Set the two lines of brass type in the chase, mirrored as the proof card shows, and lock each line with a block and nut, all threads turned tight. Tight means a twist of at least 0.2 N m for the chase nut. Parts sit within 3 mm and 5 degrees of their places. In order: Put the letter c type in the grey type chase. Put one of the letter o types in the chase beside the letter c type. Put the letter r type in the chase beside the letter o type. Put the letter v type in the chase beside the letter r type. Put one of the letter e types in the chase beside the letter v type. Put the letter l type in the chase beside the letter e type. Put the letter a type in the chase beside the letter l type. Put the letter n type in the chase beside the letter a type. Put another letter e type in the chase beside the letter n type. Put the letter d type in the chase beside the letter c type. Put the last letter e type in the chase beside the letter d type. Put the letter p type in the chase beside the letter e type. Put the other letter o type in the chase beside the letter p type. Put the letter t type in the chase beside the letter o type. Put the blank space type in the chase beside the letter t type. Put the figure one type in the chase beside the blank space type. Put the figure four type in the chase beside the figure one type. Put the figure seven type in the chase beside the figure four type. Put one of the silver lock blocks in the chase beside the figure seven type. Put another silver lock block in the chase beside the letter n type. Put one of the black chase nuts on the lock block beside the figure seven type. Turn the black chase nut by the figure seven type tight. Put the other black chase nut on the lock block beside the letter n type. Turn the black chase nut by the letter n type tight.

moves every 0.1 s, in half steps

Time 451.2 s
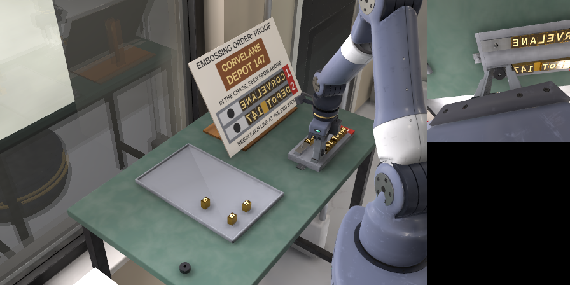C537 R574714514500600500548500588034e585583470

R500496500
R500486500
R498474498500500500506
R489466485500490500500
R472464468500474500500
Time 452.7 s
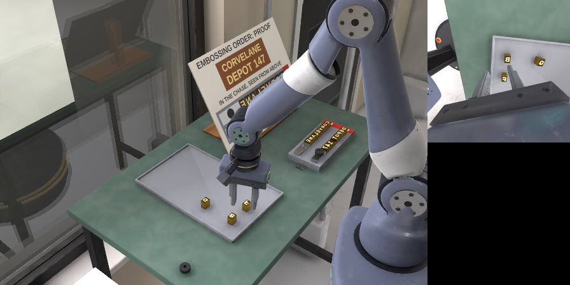C537 R515706451501600501402500520040e562577437

R383500377498394500500
R384500381498398500500
R392502386498404502500
R406506399498414502500
R430524426498436502500
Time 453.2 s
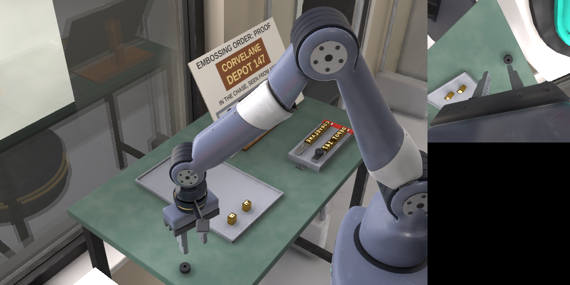C537 R489707423501600501419501442040e545585423

R453542453498458502500
R475540479498478502500
R492526494
R500512500500498500500
R502504500
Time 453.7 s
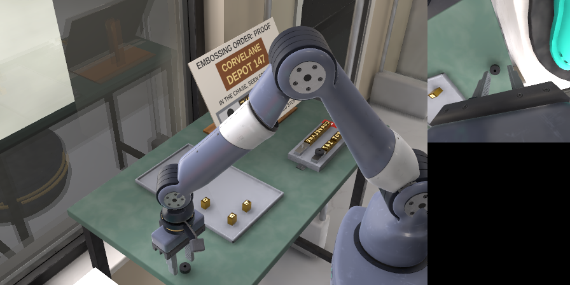C537 R482715417501600500433501426040e537591420

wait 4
R502498502
hold
R504498502
hold
R502498502
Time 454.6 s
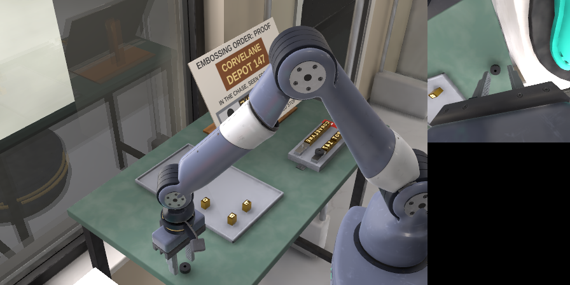C537 R482715417501600500433501426040e537591420

hold
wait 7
R508502506500502502500
R511504513
R509508511
R504514504
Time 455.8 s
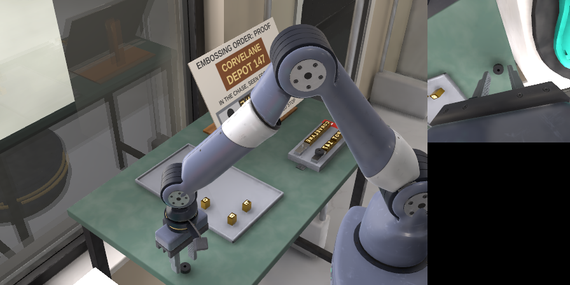C537 R484716419500600500432500427040e537591421

R502520502
R502520502
R502514502
R502508502498500500480
hold
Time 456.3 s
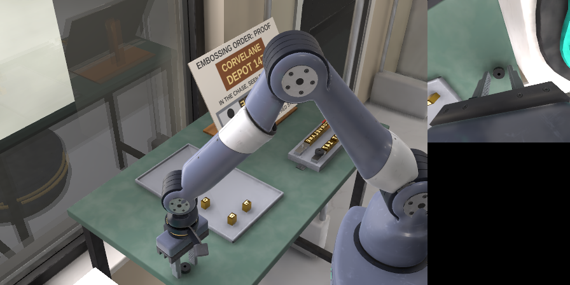C537 R484721419500600500432500427040e534594421

R502500500
hold
hold
hold
R502496502
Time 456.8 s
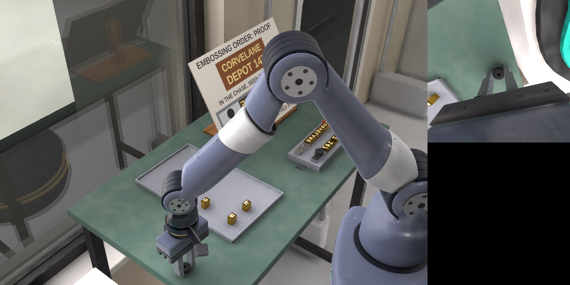C537 R484721419500600499432500427025e534594421

R502480502500500500493
R506462506500498500504
R521444525500484502500
R541432548500466500500
R568446580502444500500
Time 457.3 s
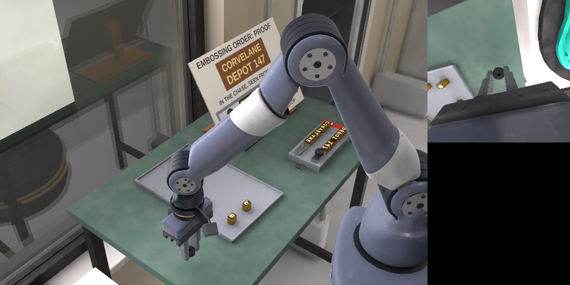C537 R488709424499600499442499419024e543586424

R586472605502426500500
R595488620500418498500
R599496622502416498500
R599500620502416500500
R599502620502416500500
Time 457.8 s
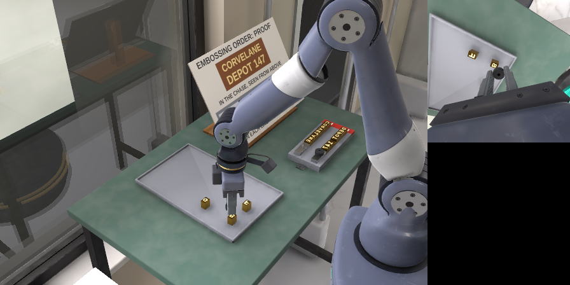C537 R513706455499600499513499401024e559578438

R599502622504416498500
R597500620504416498500
R599500620502416498500
R599500622502416498500
R597500620502416498500
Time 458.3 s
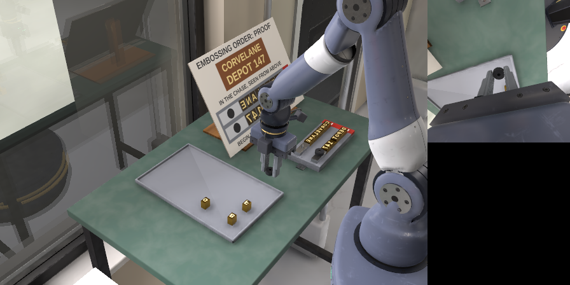C537 R539706488500600499580500441024e571577452

R598500618502416498500
R592500611502422498500
R582502601504430498500
R562506576502448498500
R541510552502464498500
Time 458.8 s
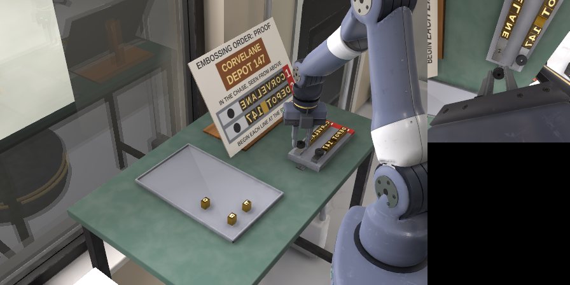C537 R560706514500600499600500500024e580581466

R521512527502480500500
R508512508
R500508502
hold
hold
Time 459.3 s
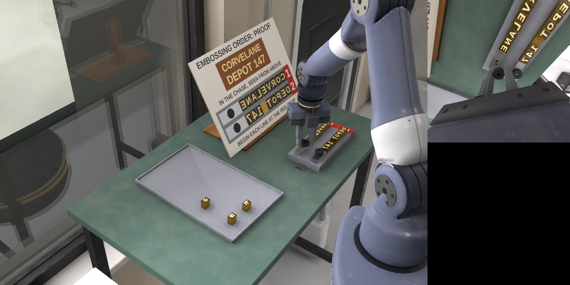C537 R564709519500600500599500513024e581583469

hold
hold
hold
R500500498
hold
R498498498
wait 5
R502500502
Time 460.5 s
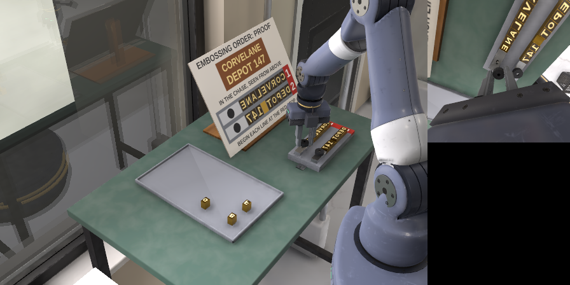C537 R564708519500600500599500513024e581583469

R502502506
R500502508
R497502510
R499502510
R499502510
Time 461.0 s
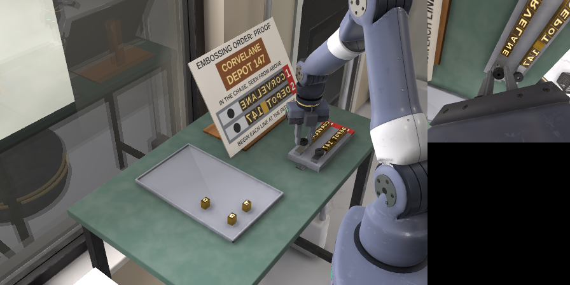C537 R564709522500600500599500512024e581584471

R499500510
R500500508
R500502504
R500506500
R500510500
